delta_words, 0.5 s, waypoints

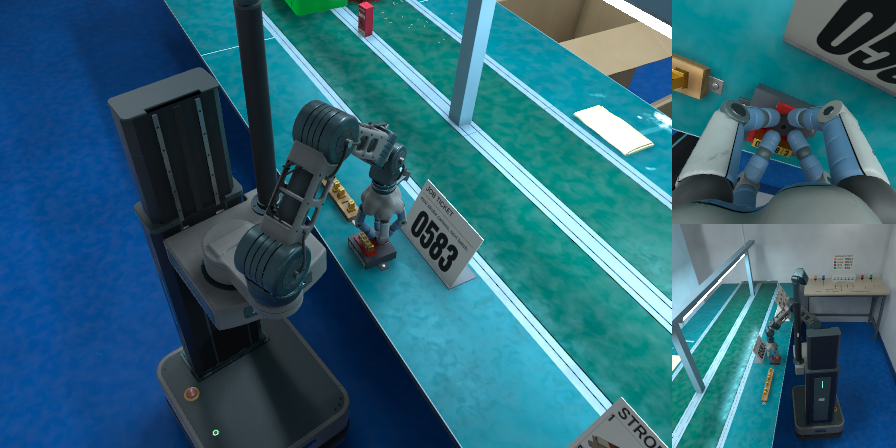R 117 1122 1042, 0 100 -1, 9 -1 -100, 21, tips 0 -20 156, 20 0 156, 0 19 157, -20 0 157. Base. Camera 1935, 0 72 69, 100 0 0

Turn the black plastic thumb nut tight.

R up 9 ccw 17 open 5t500498500i503500500m500504500r497500500 B500500500
